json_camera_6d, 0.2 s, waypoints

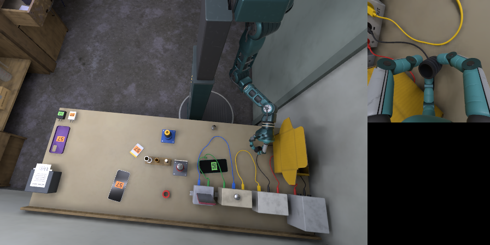R 423 154 1030, -6 77 64, 7 -63 77, 31, tips 0 -21 150, 22 13 151, -21 12 151. Base. Camera 1072, 1 -30 -95
{"arm": {"position": [0.423, 0.154, 1.030], "rotation": [-0.996, -0.093, 0.016, 0.071, -0.632, 0.771], "gripper": 0.031, "thumb": [0.000, -0.021, 0.150], "index": [0.022, 0.013, 0.151], "middle": [-0.021, 0.012, 0.151]}, "base": [0.000, 0.000, 0.000]}

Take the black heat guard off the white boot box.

{"arm": {"position": [0.423, 0.155, 1.031], "rotation": [-0.996, -0.093, 0.016, 0.071, -0.633, 0.771], "gripper": 0.016, "thumb": [0.000, -0.021, 0.149], "index": [0.016, 0.010, 0.149], "middle": [-0.015, 0.009, 0.149]}, "base": [0.000, 0.000, 0.000]}
